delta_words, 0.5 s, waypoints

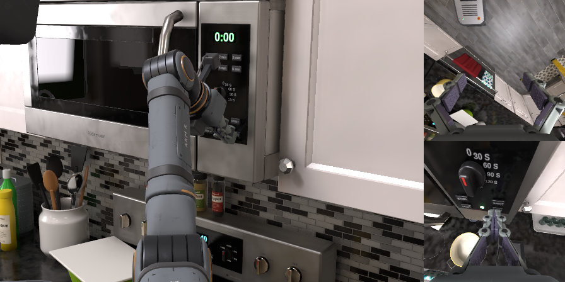R 33 206 1035, 43 56 71, 85 0 -52, 0. L -605 269 608, 0 100 0, -99 0 -11, 106. Camera 1702, 0 21 98, 100 -1 0

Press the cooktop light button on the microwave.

R left 52 down 1 away 22 tipaway 0 L right 1 away 1 tipaway 0
